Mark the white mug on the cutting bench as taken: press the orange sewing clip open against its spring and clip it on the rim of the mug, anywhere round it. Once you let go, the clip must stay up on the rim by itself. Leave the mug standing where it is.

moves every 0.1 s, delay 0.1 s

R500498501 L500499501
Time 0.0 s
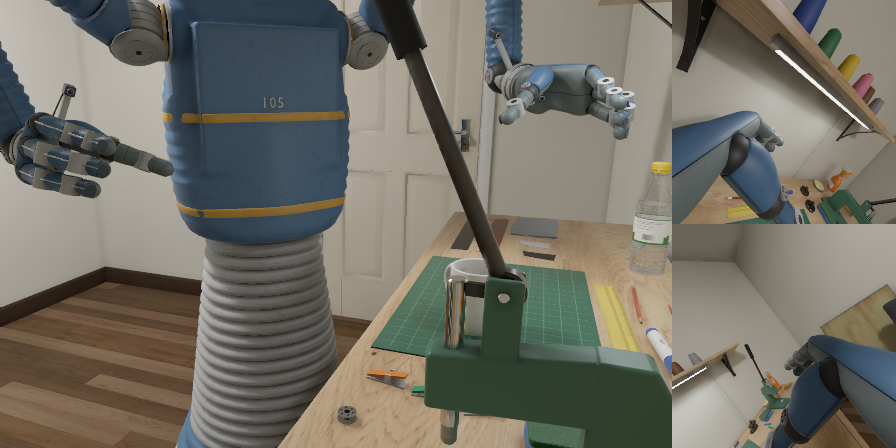C514 R426523444596523483489476403154t526483696i537667699m507668700r478668694e337421479 L602507491462540416411510545154t526517696i537333699m507332700r478331694e586387585

Ri499500500m500497500
Ri496500500m500469498r500484502
Ri493500499m501431477r500434490
Ri492500499m503415440r502407454
Ri494501499m503440433r504422417
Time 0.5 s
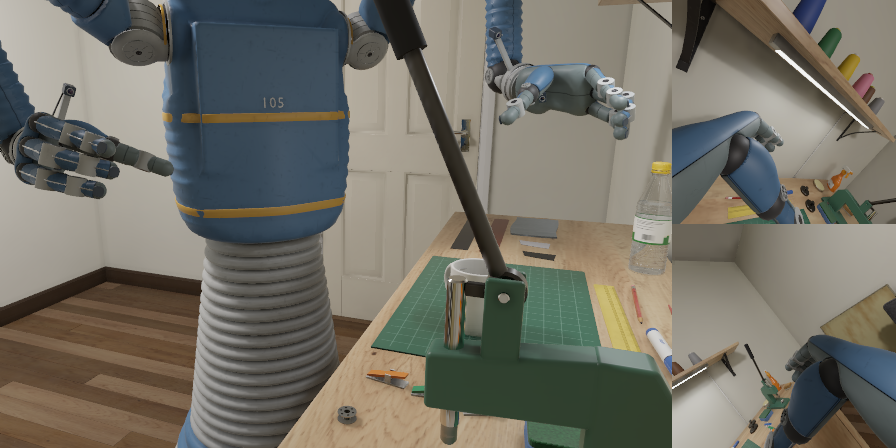C514 R426523444596523483489476403140t526483696i533666698m507630695r478641695e337420479 L602507491462540416411510545154t526517696i537333699m507332700r478331694e586387585

Rm503475454r504465427 L500498502
Ri499500500m501494482
Rm500498490
Rm500500493
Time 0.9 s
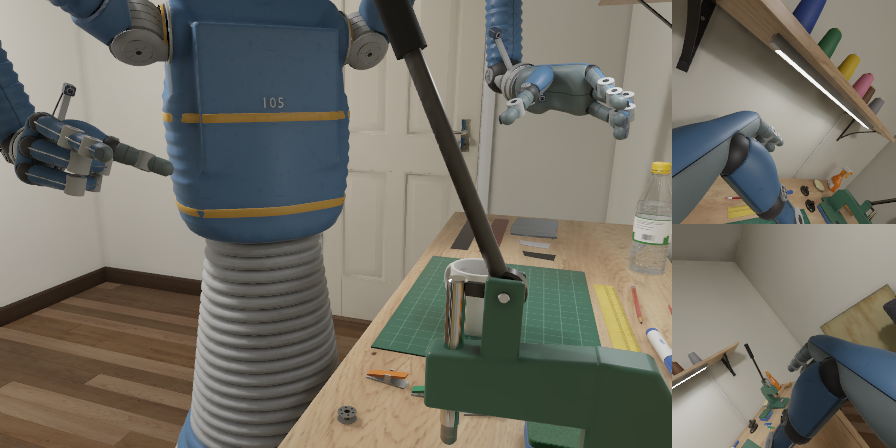C514 R426523444596523483489477403111t527482696i527668697m511570627r482564609e337420479 L602507491462540416411510545154t526517696i537333699m507332700r478331694e586387585

Rm500500495 Li499500500m500503500
Li496500500m500531498r500517502
Li493500499m501569477r500566490
Li492500499m503585440r502593454
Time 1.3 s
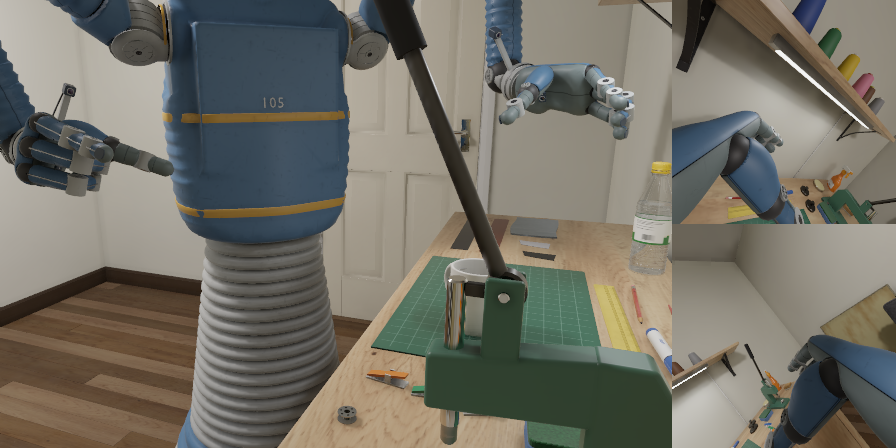C514 R426523444596523483489476403111t526482696i527667697m510570620r482564607e337421479 L602507491462540416411510545154t526517696i536333698m507342700r478336694e586387585

Li494499499m503560433r504578417
Lm503525454r504535428
Li499500500m501506482
Lm500502490r500499489
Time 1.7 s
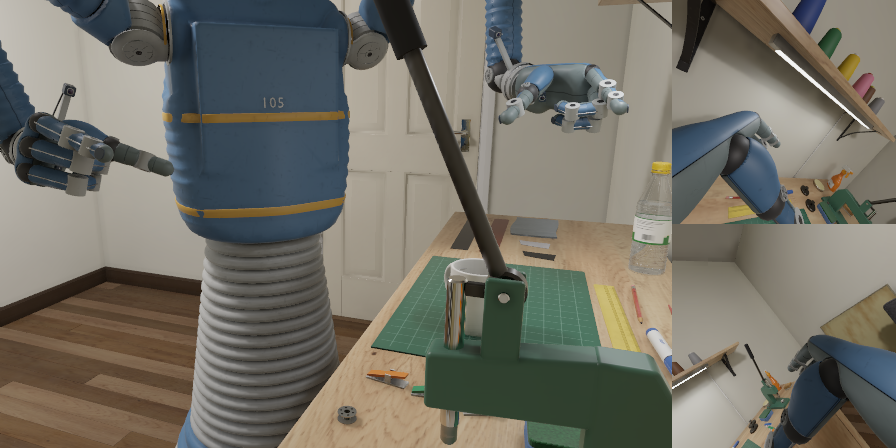C514 R426523444596523483489476403111t526482696i527667697m510570620r482564607e337421479 L602507492462540416411510545111t526518696i527332697m510429630r481436617e586386585

Rt500501500i500499500 Lt500499500i500501500m500500493r500500497
R504500500501501501500t500509502i499491503 Lt500491502i499509503
R511503497502502503500t500514502i499487502 Lt500486502i499514502
R521506492503504505500t500514501i500482501 Lt500486502i500518502
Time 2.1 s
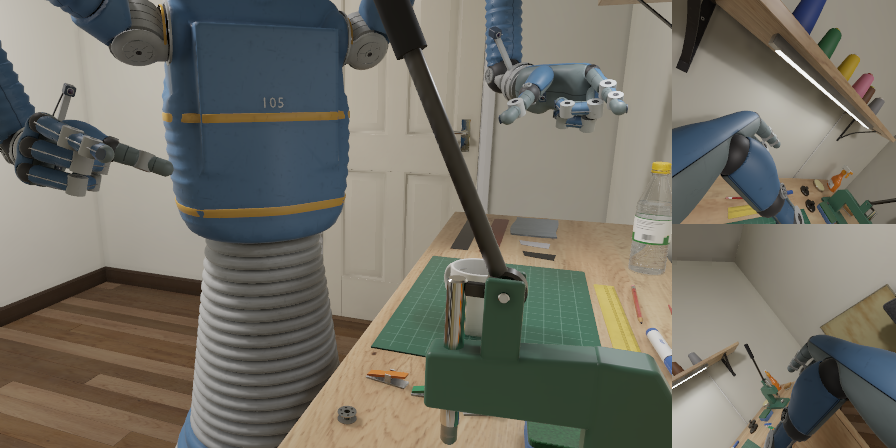C514 R426523443596523483489477403108t526484697i527665698m510570620r482564607e337421479 L602507491462540416411510545108t526516697i527335698m511430620r482436607e586386585

R531510487505506508500i500488500 Lt500492500i500512500
R541514482507509511500t500504500i500489500 Li500510500
R551517478509511514500i500487500 Lt500500498i500510500
R558520476511512516500t500503498i500488500 Lt500496498i500511500
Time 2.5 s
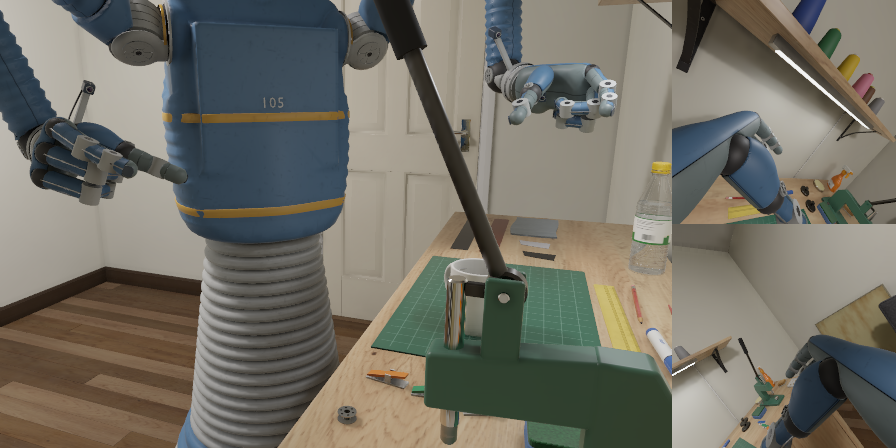C514 R434526439593530479485480403082t527500700i526645700m510570620r482564607e344419476 L602507491462540416411510545082t527500700i526355700m511430620r482436607e586386585

R563522475512512517500t500510500i500489500e584478489 Lt500490500i500510500
R564523475512513517500t500512500i500488500 Lt500489500i500511500
R564523474511513518500t500511500i500488496 Lt500489500i500511500
R564523474511513518500t500510500i502488488 Lt500489500i500511500
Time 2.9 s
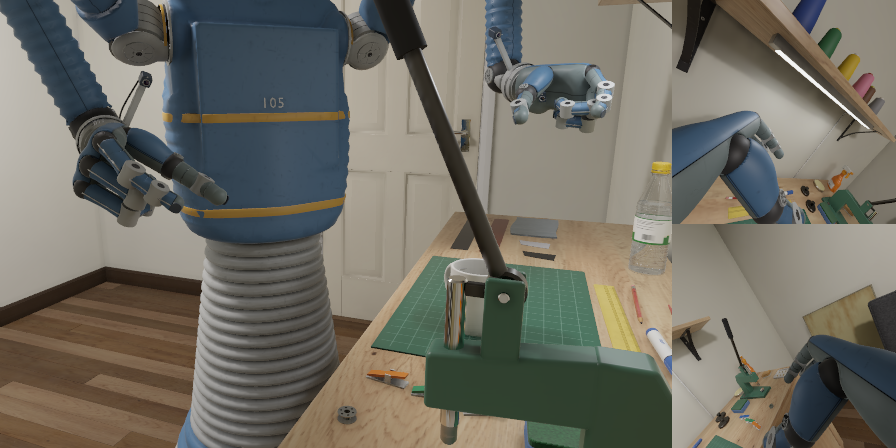C514 R452535430584547473475489404066t527508698i527629700m510570620r482564607e366414472 L603507491462540416411510545068t527493698i527369700m511430620r482436607e585386585

R564524473511513518500t500511500i504488480 Lt500489500i500512500
R564525474511513517500t500511500i503490484 Lt500489500i501513500
R564527474511513517500t500510497i502490491 Lt500490500i501513500
R563528474511513517500t501510491i501492498 Lt500490500i501513500
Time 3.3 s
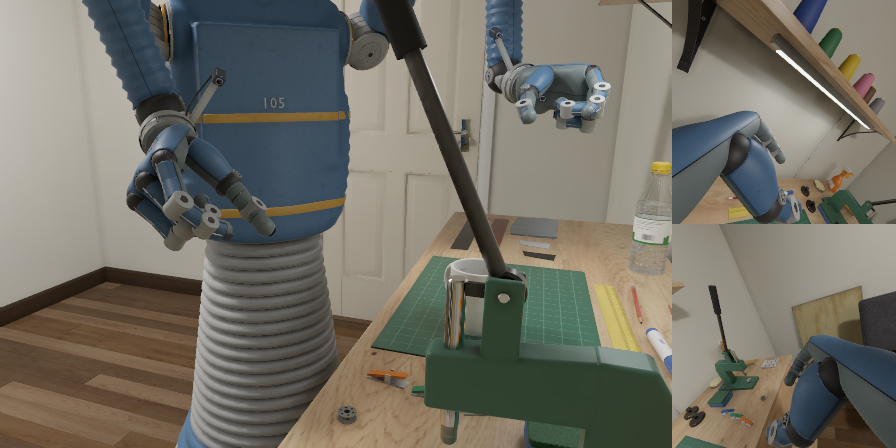C514 R471544420570565469463495407044t527521698i530611680m510570620r482564607e396408474 L603507492462540416411510545047t527479698i527384700m511430620r482436607e585386585

R561530475511513516500t502511486 Lt500489500i501507500
R557531477510512515500t502511481 Lt500488500i501506500
R552535479509511514500t501511486 Lt500487500i500504500
R545535483507509512500t500508493e577536524 Lt500487500
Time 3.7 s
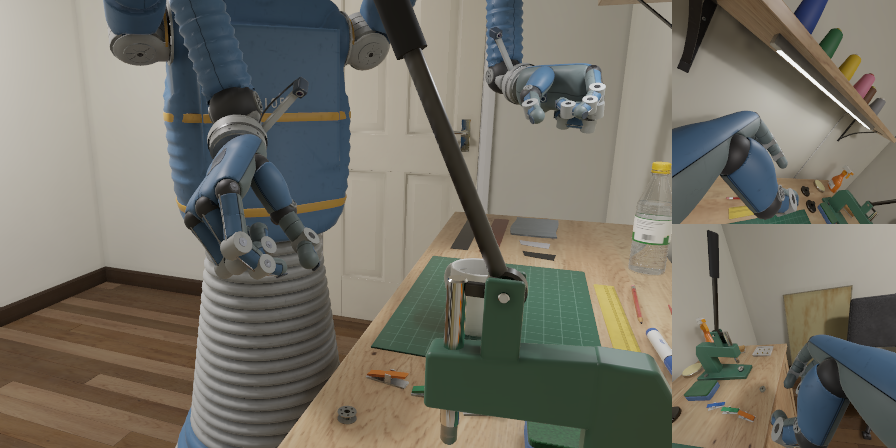C514 R489556411553579470451500413025t529536683i531604678m511570620r482564607e426408482 L603507492462540416411510545027t527466698i529395700m511430620r482436607e585386585

R537533487505507509500t500507498e551541509 Lt500498499i500504499
R527528491503505507500t500498503i501495498m500500498r500500498e530539499 Lt501490497i502513496m500500496r500499497
R517522494502503505500t500503500i500499500m500501500r500500499 Lt500499500i500501500m500500499r500499500
R509514496i500501500m500500501 Lt500490498i501507498m500500498r500500498
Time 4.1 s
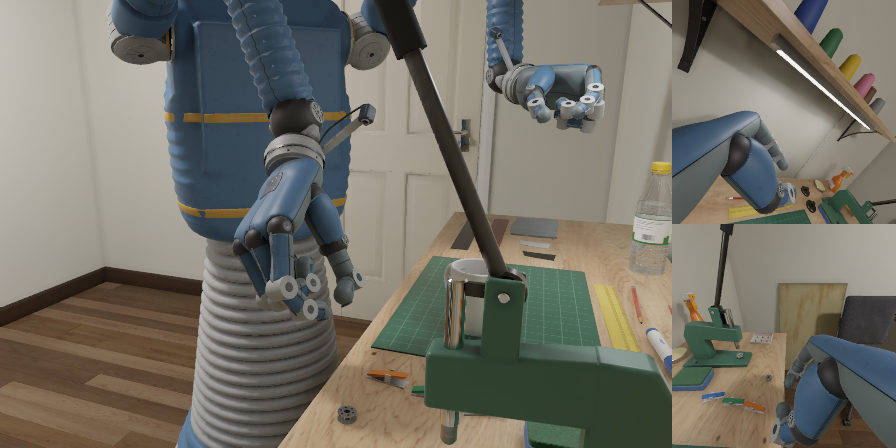C514 R501567406541587473444501417017t529544677i532603678m511570619r482564607e444418487 L603507492462540416411510545013t527455697i529403699m511430619r482435606e585386585

Rr500500501 Lt501483496i502514496m500500495r500500495
Lt499500501i499495501m500500502r500501501
Lt500502501i499496501m500500502r500500502
Lt499509503i498486503m500500504r500500504
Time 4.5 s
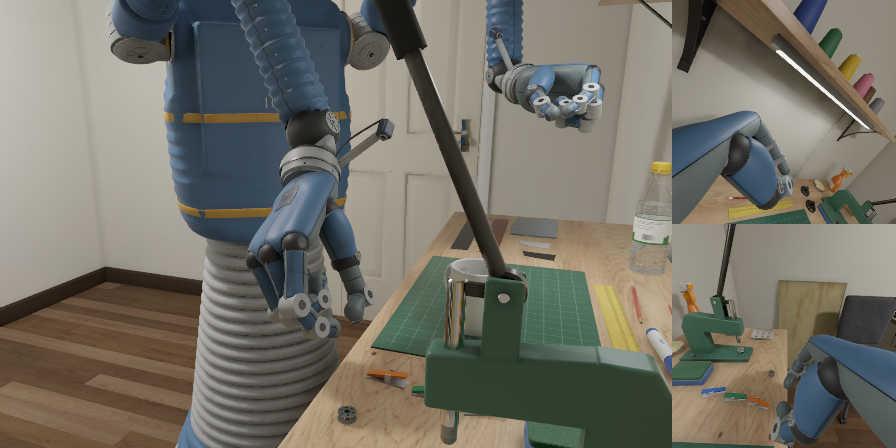C514 R503571405539588473443500418015t529547676i532604678m511570620r482564606e447423486 L603507492462540416411510545000t528442695i531413696m511430615r482435602e585386585

hold
Lm500500501r500500501
hold
Lt500501500
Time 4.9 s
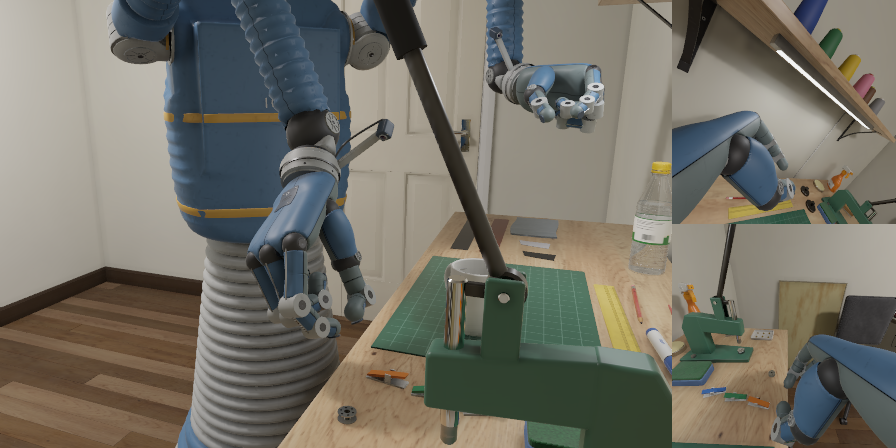C514 R503571405539588473443500418015t529547676i532604678m511570620r482564607e447423486 L603507492462540416411510545010t527451698i529400699m511430620r482435606e585386585

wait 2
R497497501 L497497501
R496497501
L497496501
hold
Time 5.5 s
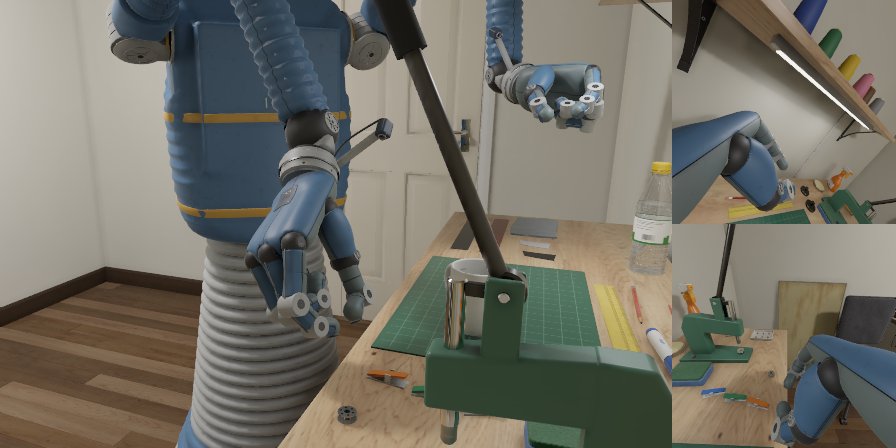C514 R503571405539588473443500418015t529547676i532604678m511570620r482564607e446422486 L603507492462540416411510545011t527451698i529399699m511430620r482435606e585386585

hold
L498498501
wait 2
R501499499
R506500496
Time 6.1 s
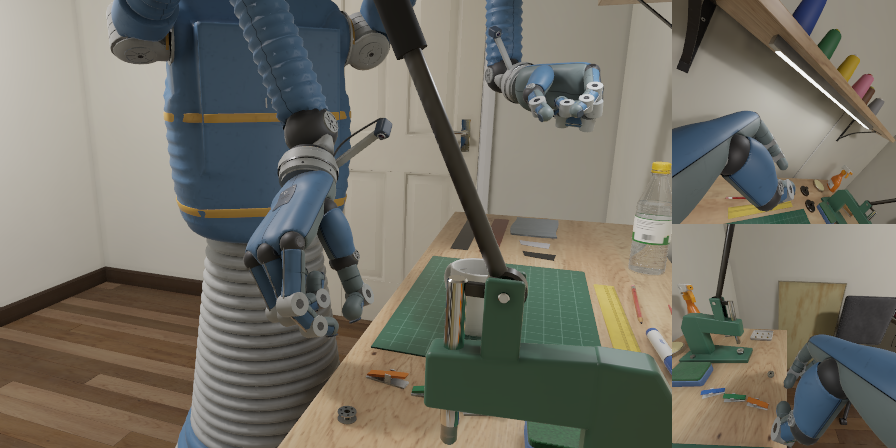C514 R503571405539588473443500418015t529547676i532604678m511570620r482564607e446422486 L602506492462540416411510545011t527451698i529399699m511430620r482435606e585386585

R513502492500501500500
R520504487
R526507483
R531512481
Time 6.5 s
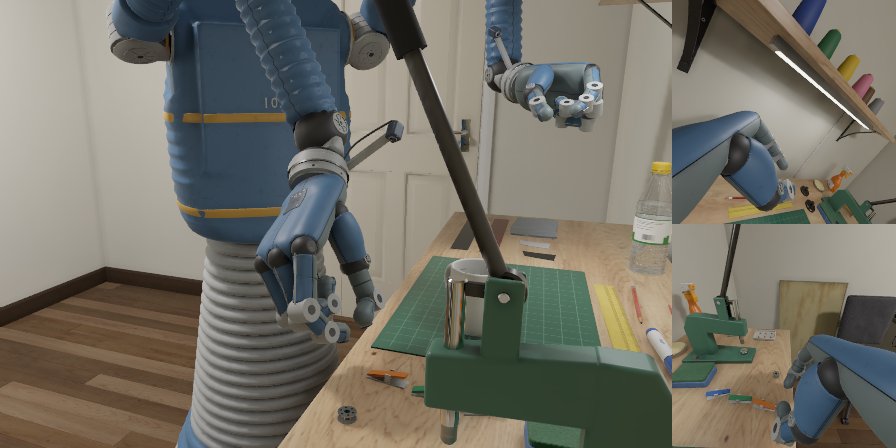C514 R507572402538588473442500418015t529547676i532604678m511570620r482564607e448425486 L602506492462540416411510545011t527451698i529399699m511430620r482435606e585386585

R528516482
R521520487
R512519493
R505516498499500499500e502529493
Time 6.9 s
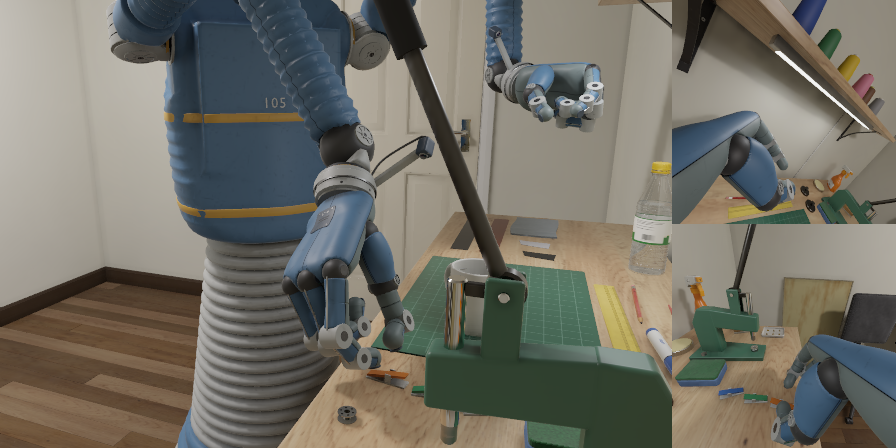C514 R516578396538589473442500418015t529547676i532604678m511570620r482564607e451435484 L602506492462540416411510545011t527451698i529399699m511430620r482435606e585386585

R501510500e497522492
Re497517493
hold
hold
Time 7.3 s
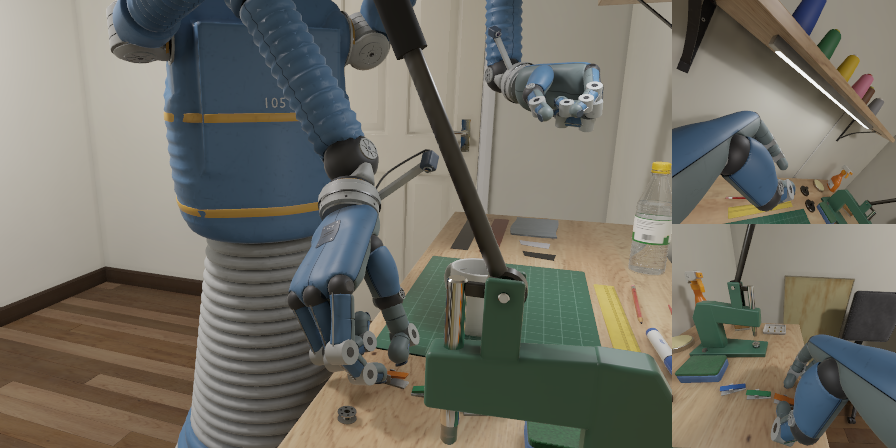C514 R517582396538588473442500419015t529547676i532604678m511570620r482564607e451440483 L602506492462540416411510545011t527451698i529399699m511430620r482435606e585385585

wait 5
R498499502
R498501502
R498503501500500499500
R498505501
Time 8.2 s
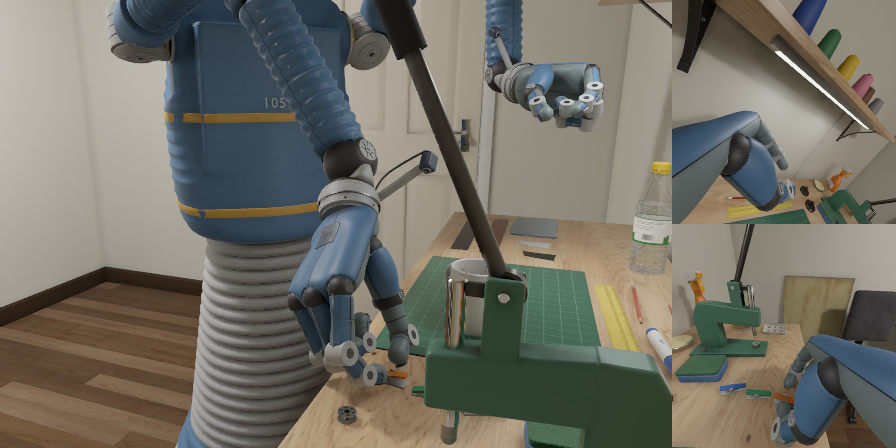C514 R517582396538588473442500418015t529547676i532604678m511570620r482564607e451441482 L602506492462540416411510545011t527451698i529399699m511430620r482435606e585386585

R498505501
R498505501
R499505501
R499505501
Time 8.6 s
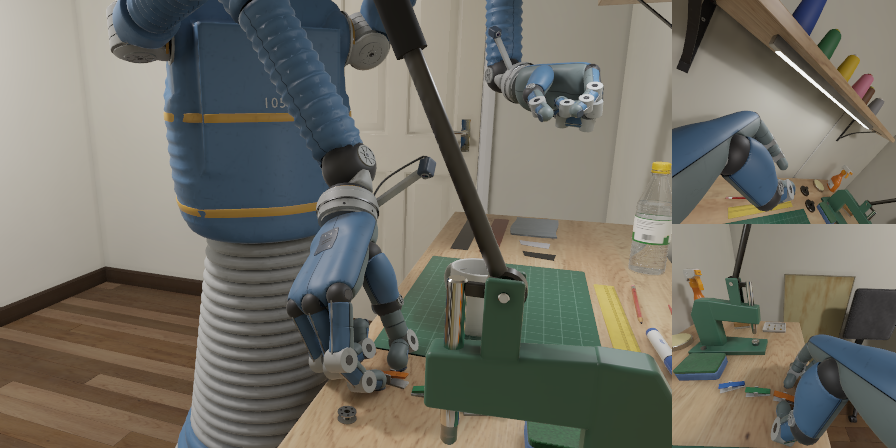C514 R517584396539588473442500418015t529547676i532604678m511570620r482564607e451442482 L602506492462540416411510545011t527451698i529399699m511430620r482435606e585386585

R498498501
hold
hold
hold
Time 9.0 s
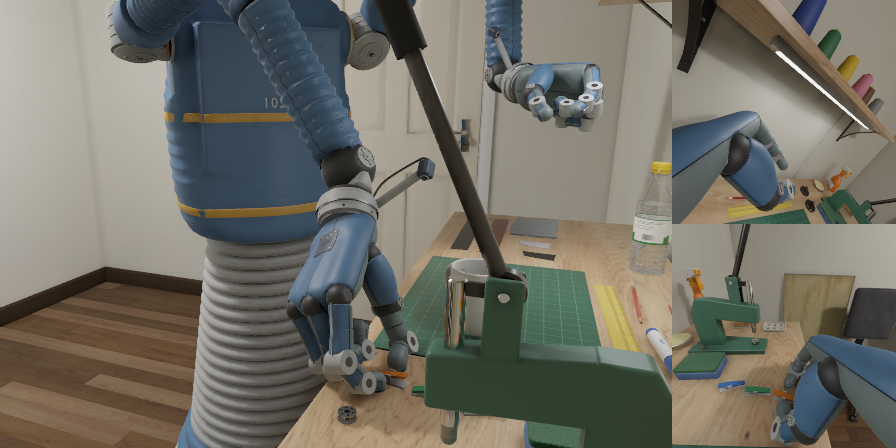C514 R517584396539588473442501418014t530547676i532604678m511570620r482564607e451443482 L602506492462540416411510545011t527451698i529399699m511430620r482435606e585386585

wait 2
R499498501t500504500i500496500
hold
Rt500504500i500496501
Ri500496501
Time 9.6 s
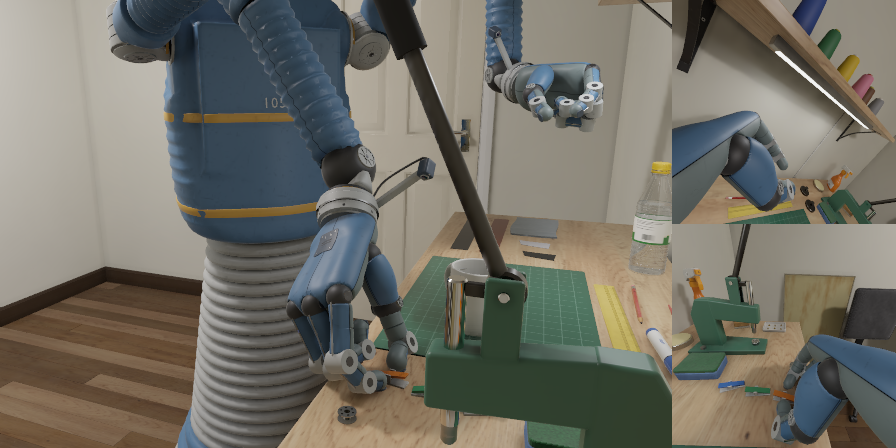C514 R517584396539588473442500418010t529550676i532601678m511570620r482564607e451442482 L602506492462540416411510545011t527451698i529399699m511430620r482435606e585386585

Rt500502500i501495500
Rt500502500i501494500
Rt500503500i501494500
Rt500503500i500495500
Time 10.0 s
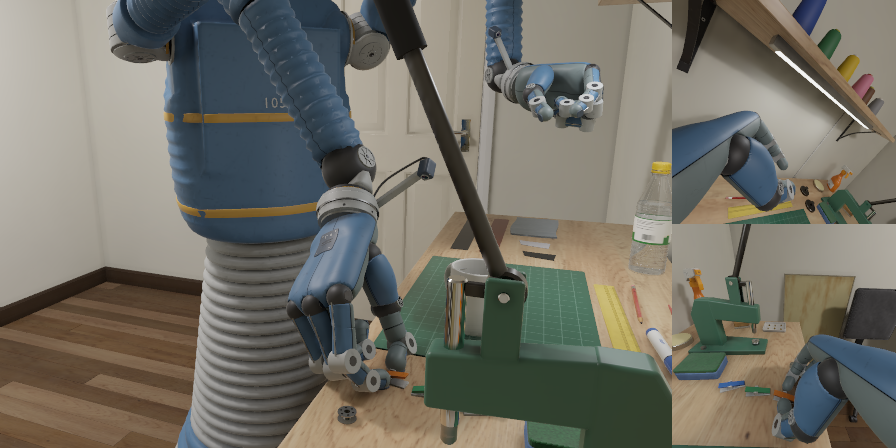C514 R517584396539588473442500418005t530552676i533596679m511570620r482564607e451442482 L602506492462540416411510545011t527451698i529399699m511430620r482435606e585386585

Rt500504500i500494500
Rt500500499i500498499m500500499
Rt501502498i501497497m500500497r500501497
Rt501504497i501495496m500499495r500500495
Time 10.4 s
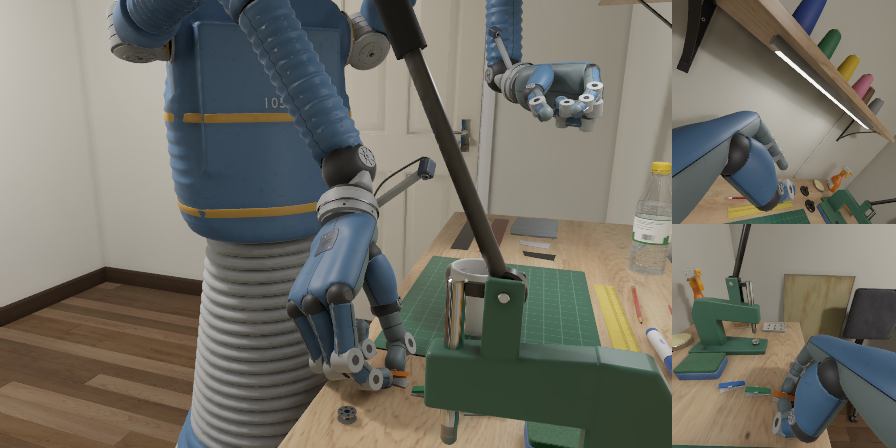C514 R517584396539588473442500418001t529554677i532592680m511570620r482564607e451442482 L602506492462540416411510545011t527451698i529399699m511430620r482435606e585386585

R499497500t501504498i501497498m500499495r500500495
R499493500t500502500i500499500m500500495r500500495
R499487501t500501500m500500495r500500495 L497498500
R498478501m500500495r500501496 L494499495501501502500
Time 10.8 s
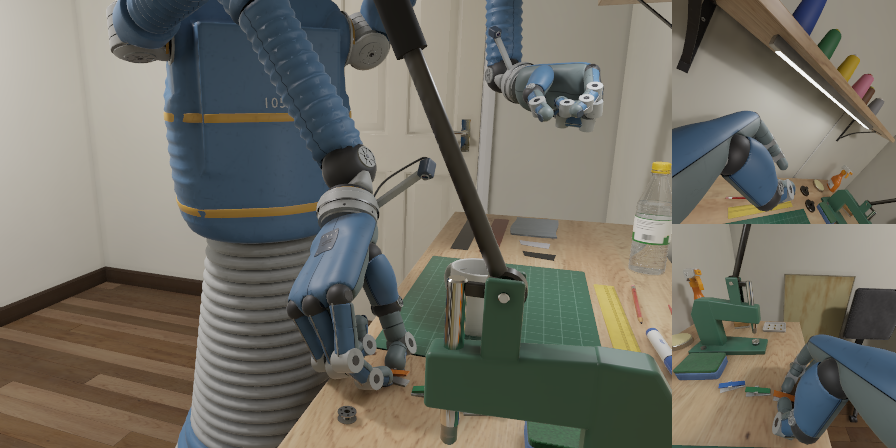C514 R517584396539588473442500418001t530554675i533591678m511569614r482565601e451442482 L602506492462540416411510545011t527451698i529399699m511430620r482435606e585386585

R499468503499500500500m500501496r500501497 L489500488502502505500
R501457507496498499500t500503499i500497499r500502498 L483501480504503508500
R505449512493495497500 L477502472506503511500
R509446521488492496500t500504499m500501498r500501499e494467508 L470503464508504514500
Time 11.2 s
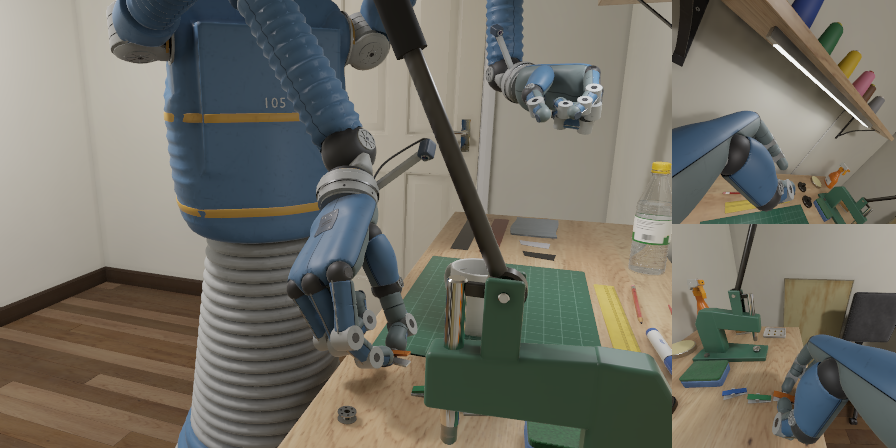C514 R517576396540587471442499418002t530553676i533591678m511570608r482566596e450435483 L600507489459539418412505547011t527451698i529399699m511430620r482435606e584385585

R512445526484489495500i501496499m500501497r499501498e494472507 L465504458509505516500
R515448530482488494500t501505498m500501496r499501496 L463505453510506518500e493502486
R517452531481487493500i501495498m500501496 L461505451511506518500e498506487
R519456533481487492500t501506498r500501497e496493500 L461505451511506519500e504511488
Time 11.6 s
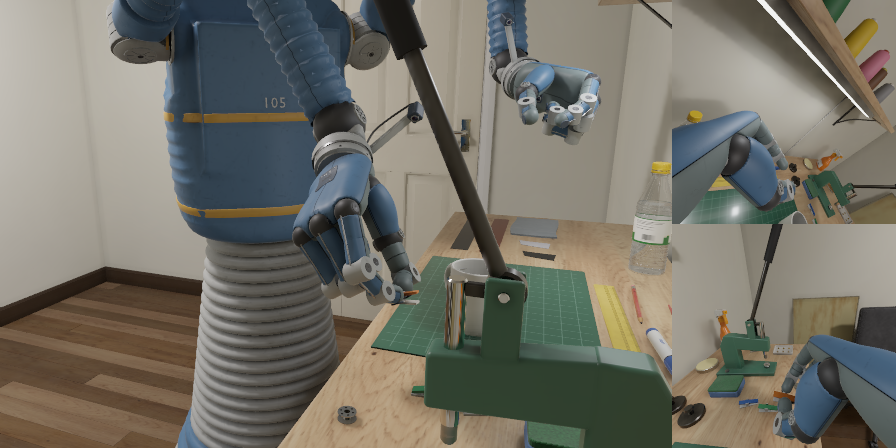C514 R521558402546580462450488414002t529554676i533591679m511571605r481568593e448423487 L589509476447537424416486552011t527451698i529399699m511430620r482435606e582385583

R518458533480486492500m500500498e495500496 L461505451511506519500e510516489
R518460532480486491500e498505496 L461506451511506519500
R518461532480486491500e497510493 L460507450511506518500
R519462532480486491500e496514490 L461506451510506518500
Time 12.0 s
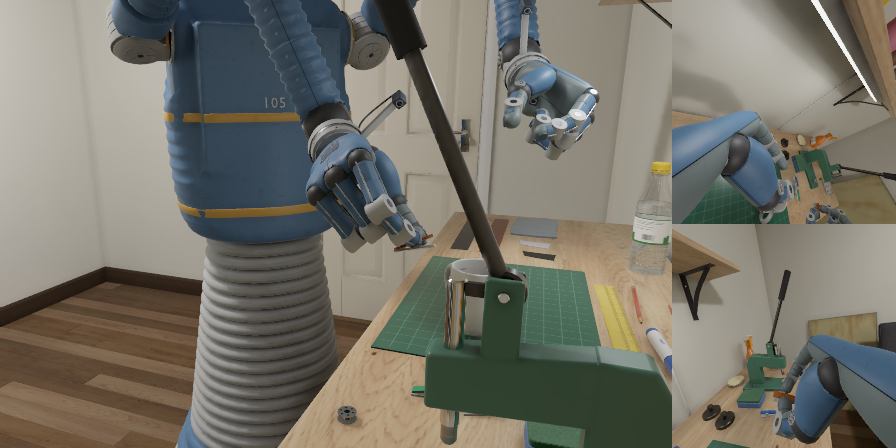C514 R527545411557568453461472412001t529554676i533591679m511572602r481569591e448419489 L576511461433532433426462555011t527451698i529399699m511430620r482435606e585388581

R518464531480486491500 L462506452510505517500
R516467528482487491500 L466505456509504516500e534549489
R514470525483488492500e505515496 L471504460508503514500e515539476
R512474522485490493500e499518490 L476504465506503512500e491522462
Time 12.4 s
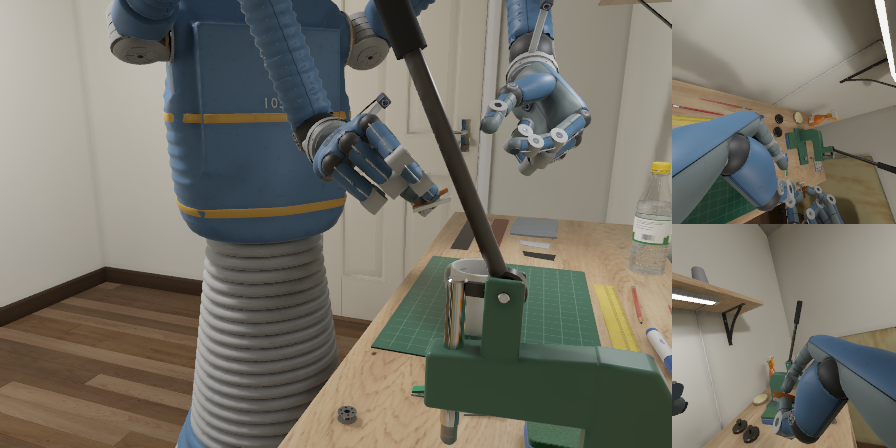C514 R533532420568553449471456415001t529554676i533591679m511572602r481569591e448421488 L563514446423524442440441555011t527451698i529399699m511430620r482435606e596401579

R510477520487491494500e497518489 L477503469506503511500
R507481515490493494500 L478503475505502509500
R505485511492494495500 L482503482504502507500
R503490507 L489501490
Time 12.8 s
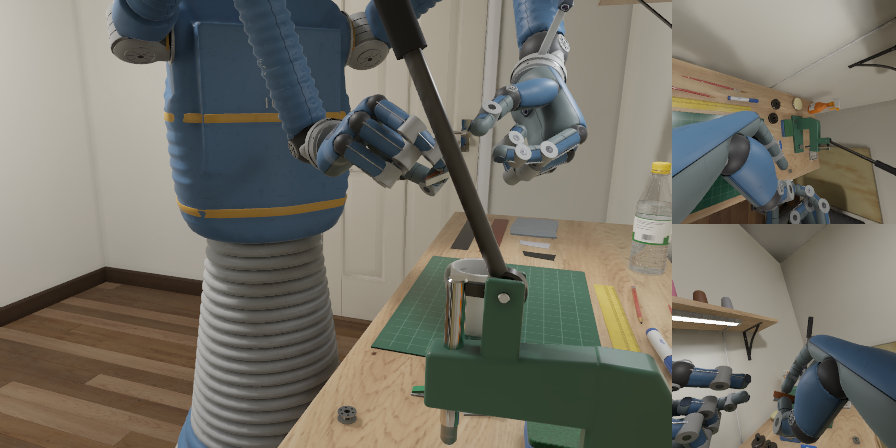C514 R538524427576542449476445420001t529554676i533591679m511572602r481569591e448423486 L556515436417517446451430553011t527451698i529399699m511430620r482435606e592405569

hold
Rt501505499r500500499 L497499499
Rt501503499i500497498
Rt501502499i500498499m500500502r500499502
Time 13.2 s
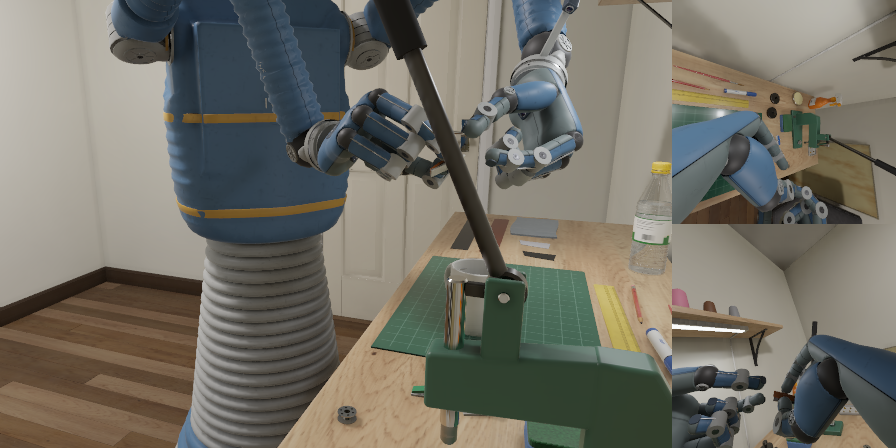C514 R539522428578538450478443421001t529554676i533591679m511572602r481569590e448424486 L553515433416516448454428552011t527451698i529399699m511430620r482435606e589406565

Rm500499503r500499504
Rm500499504r500499504
Rm500499504r500499503
hold
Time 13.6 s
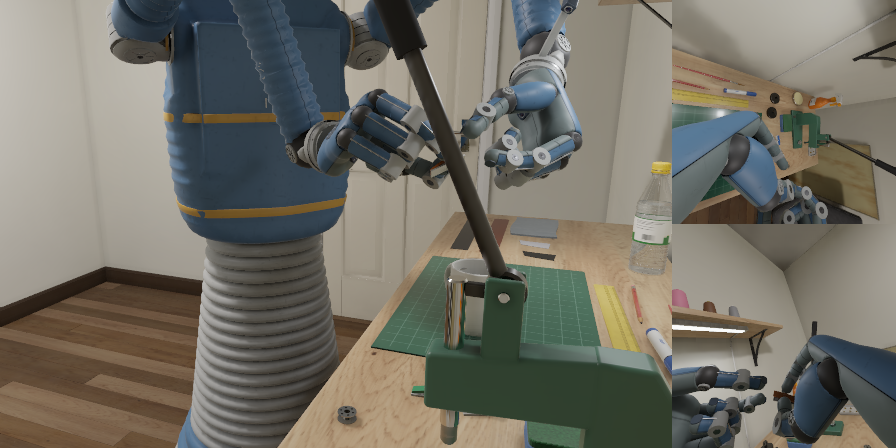C514 R539522428578537450478443421002t530554676i533591679m511571605r481568593e448425486 L553515433416516447454428552011t527451698i529399699m511430620r482435606e589406565

R499498501 L499499502
hold
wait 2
L496500501
L493502500499500501500
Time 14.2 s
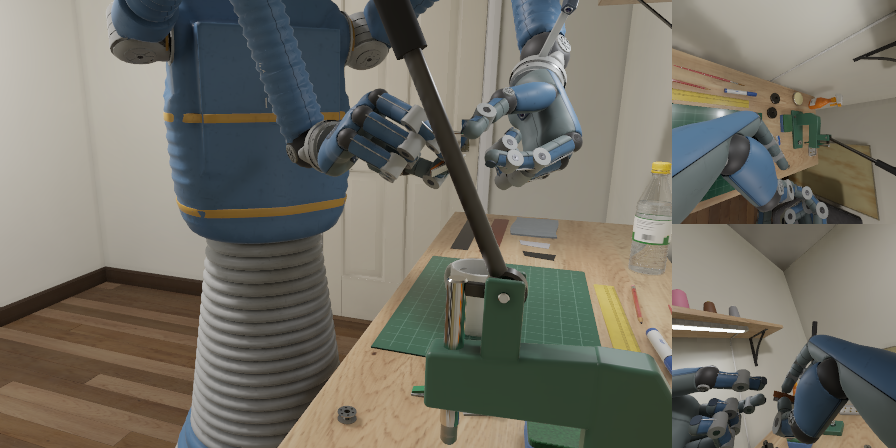C514 R539522428578537450478443421001t530554676i533591679m511570607r481567595e448425486 L553516433416516447454428552011t527451698i529399699m511430620r482435606e589406565

L489504499499501502500
L487506498498501502500
L485506498498501502500
L484506498
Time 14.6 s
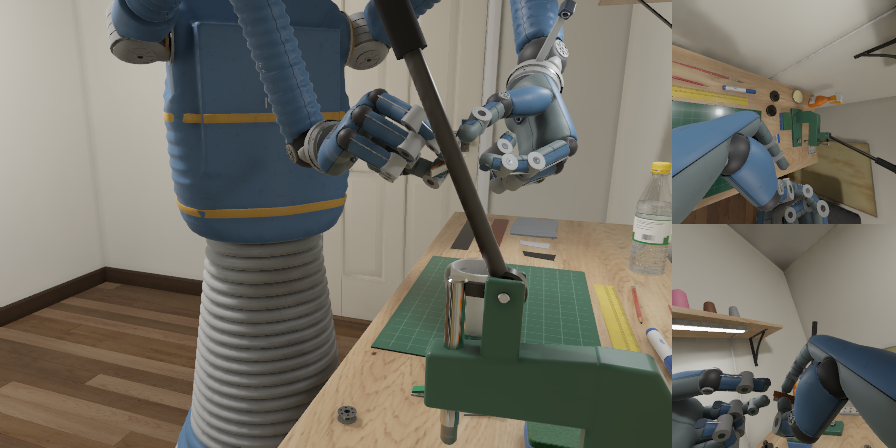C514 R539522428578537450478443421001t530554676i533591679m511570607r481567595e448425486 L551517432416514448455428553011t527451698i529399699m511430620r482435606e590408564

L485506499
L486504499
L489502500
L492501501
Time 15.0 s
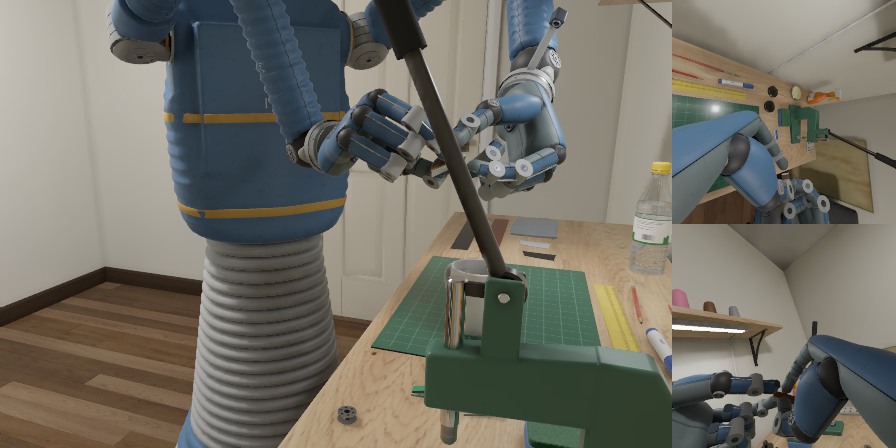C514 R539522428578537450478443421001t530554676i533591679m511570607r481567595e448424486 L547519432415512448457428554011t527451698i529399699m511430620r482435606e591411563

L495500501
hold
hold
Lt500497500i500502500
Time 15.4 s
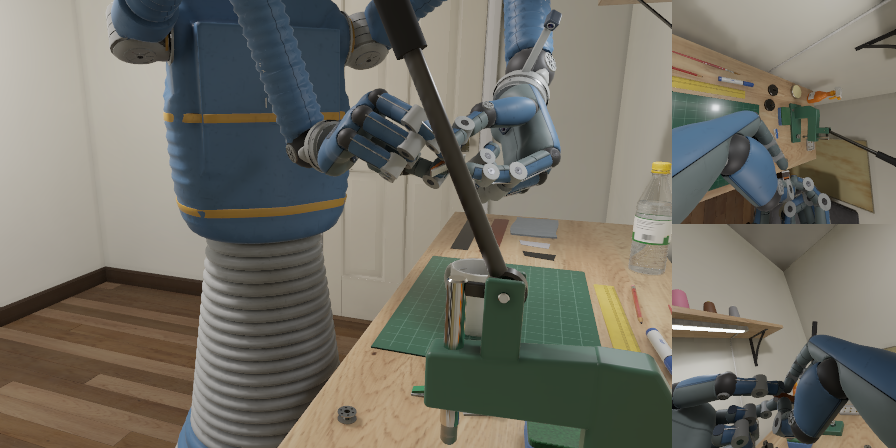C514 R539522428578537450478443421001t530554676i533591679m511570607r481567595e448424486 L545520432415512448457428554011t527451698i529399699m511430620r482435606e591411562

Lt500496500
Lt500496500i500503500
Lt500496500
Lt500497500i500503500
Lt499497500
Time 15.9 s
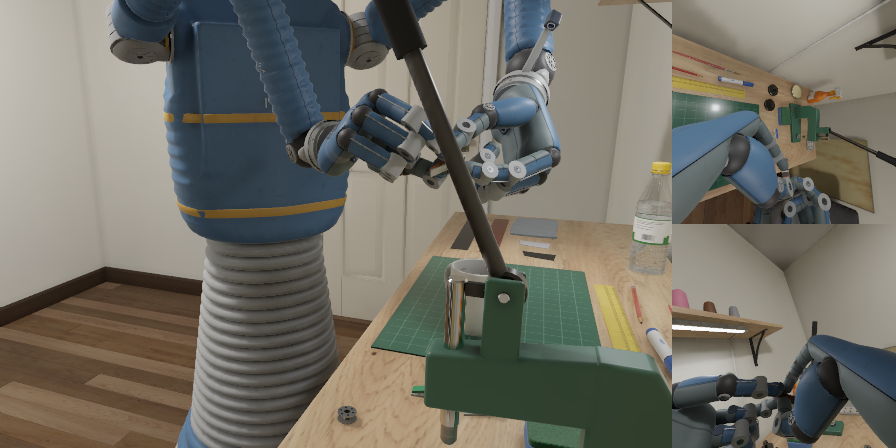C514 R539522428578537450478443421001t530554676i533591679m511570607r481567595e448425486 L545520431415512448457428554004t527446698i529402699m511430620r482435606e591411562

Lt499497500i500503500
Lt499496500i500503500
Lt500501500
Lt501497499
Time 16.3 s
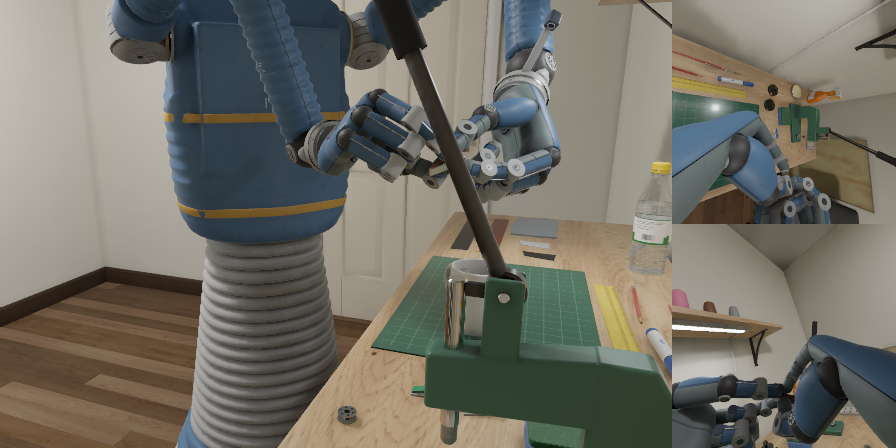C514 R539522428578537450478443421001t530554676i533591679m511570607r481567595e448425486 L545520431415512448457428554000t526444698i529405700m511430620r482435606e591411562

Lt502488496i502510496m500500496r500500496
Lt502480494i503517494m500501495r500500495
Lt502479493i503519493m500501495r500500495
Lm500500495r500500495
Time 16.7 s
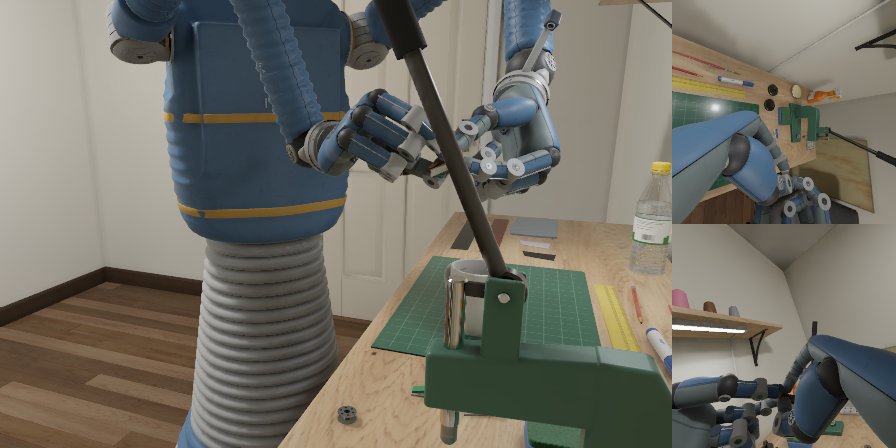C514 R539522428578537450478443421001t530554676i533591679m511570607r481567595e448425486 L545520431415512448457428554000t527440697i530409698m511430616r482435602e591411562

Lm500500495r500500495
Lm500500495r500499496
Lm500500495r500499496
Lt501483494m500500495r500499496
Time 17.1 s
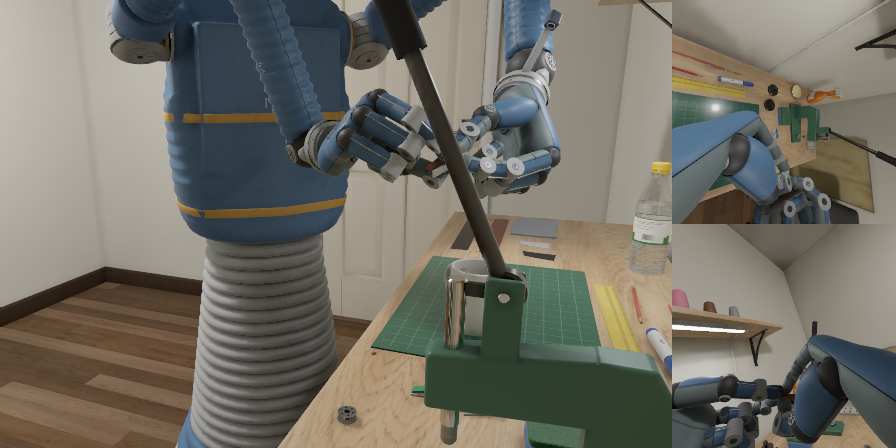C514 R539522428578537450478443421001t530554676i533591679m511570607r481567595e448425486 L545520431415512448457428554000t527438696i530411698m511430609r482435596e591411562

Lm500500495r500499496
Rt500502500r500500501 Lm500500495r500499497
Rt500501500i500499500r500500501 Lt502483494m500499496r500498497
Rt500499500i500501500r500500499
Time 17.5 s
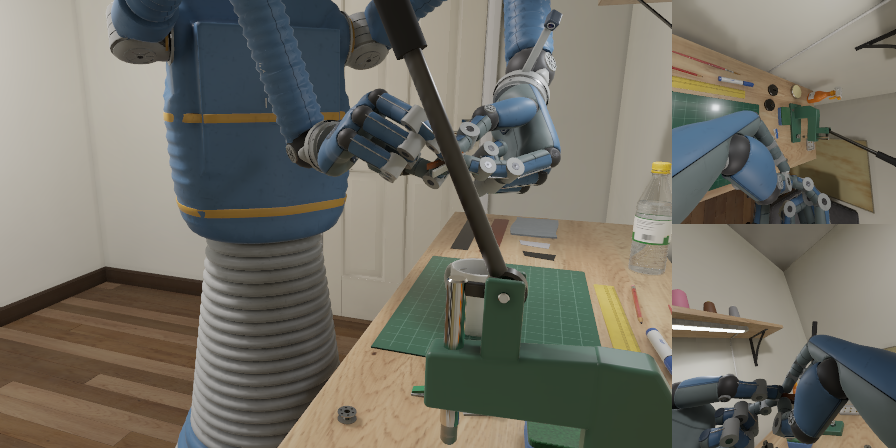C514 R539522428578537450478443421002t529554676i533591679m511570607r481567595e448425486 L545520431415512448457428554000t527438696i530411698m511430603r482433592e591411562

Rt500498500i500502500r500500499
Rt500497500i499504500
Rt500496500i499505500
Rt500494500i499509500m500500503r500499505
Rt500497500r500498508
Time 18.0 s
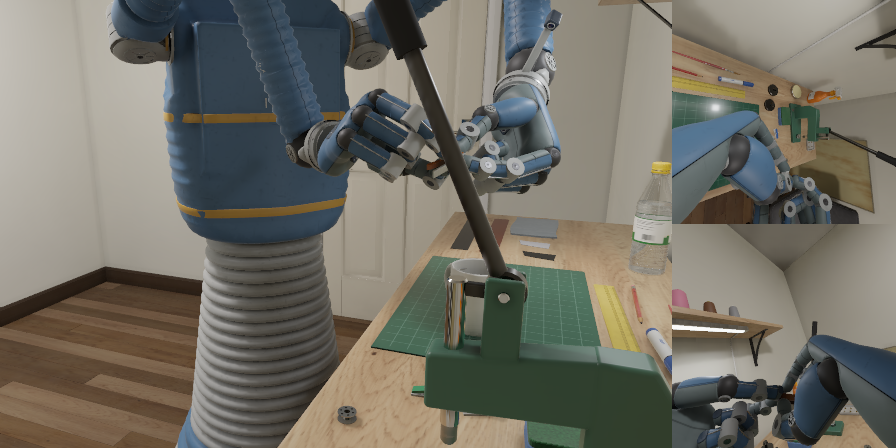C514 R539522428578537450478443421007t529550676i532596679m511570607r481567595e448425486 L545520431415512448457428554000t527438696i530411698m511429602r482432590e591411562

Rm500500509r500499508
Rm500500509r500499506
hold
Rm500500503r500500502
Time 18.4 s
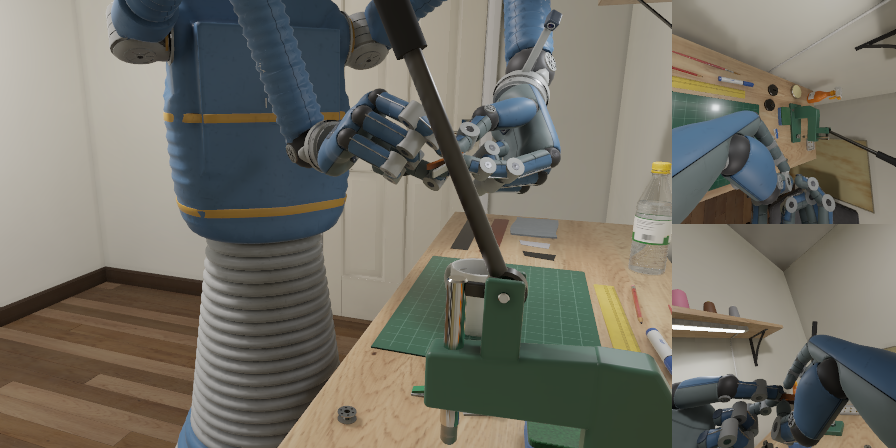C514 R539522428578537450478443421014t529547676i531603679m511570616r481565604e448425486 L545520431415512448457428554000t527438696i530411698m511429602r482432590e591411562

R498498501r500500501
R493497503m500500501
R487495506
R477493509
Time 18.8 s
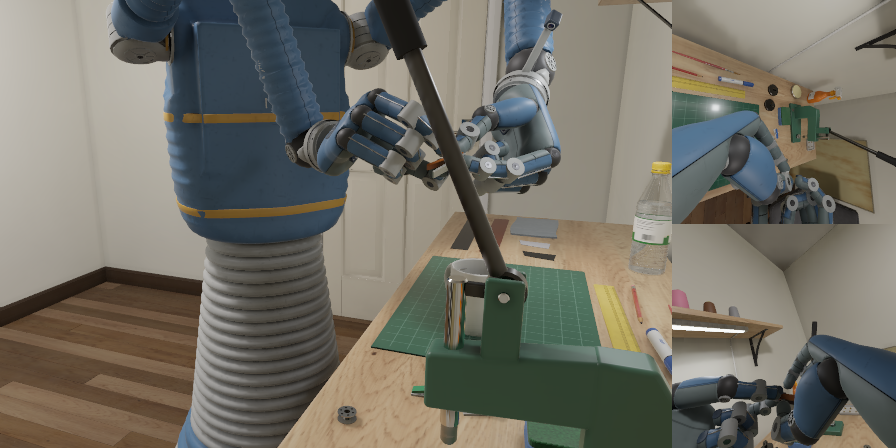C514 R538522428578537450478443421013t529547676i531603679m511570619r481565606e448424486 L545520431415512448457428554000t527438696i530411698m511429602r482432590e591411562

R469492511r500500501
R459492509 L497499501500499498500
R451493507 L497499502501499495500e496499496
R447494503 L497499503503498491500
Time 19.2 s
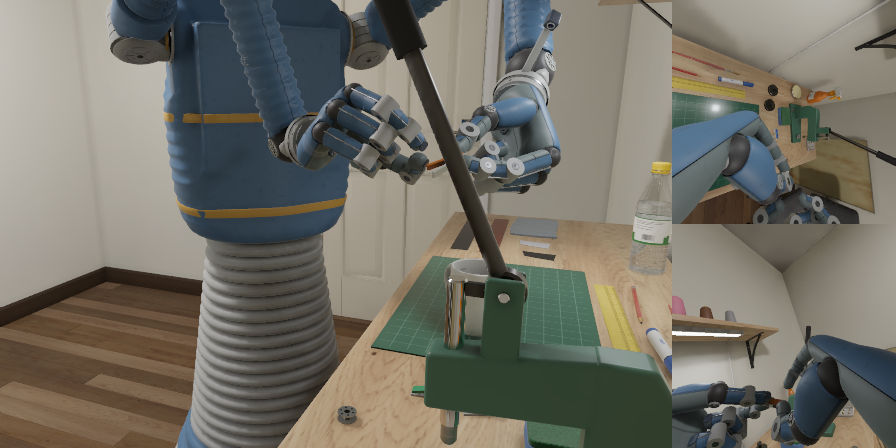C514 R529520431578538450477442421013t529547676i531603679m511570619r481565607e445421486 L545520431416513448456428553000t527438696i530411698m511429602r482432590e591411562

R447496500 L497499504504497488500
R454497498 L495500505506496484500
R461498497 L494501506507495481500
R471499498 L493502506508495478500e428457474
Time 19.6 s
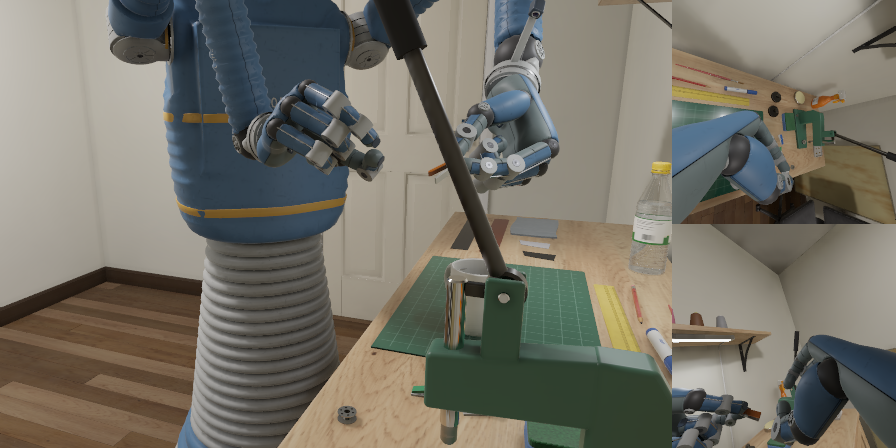C514 R513519432578538451478442421014t529547676i531603679m511570619r481565607e437417483 L545521432420526446445432549000t527438696i530411698m511429602r482432590e588407563

R479499499 L492503506508494477500e410457469
R487499500 L492503506509494477500e403464470
L494503506509494477500e400473472
L495502506508494477500e398482475
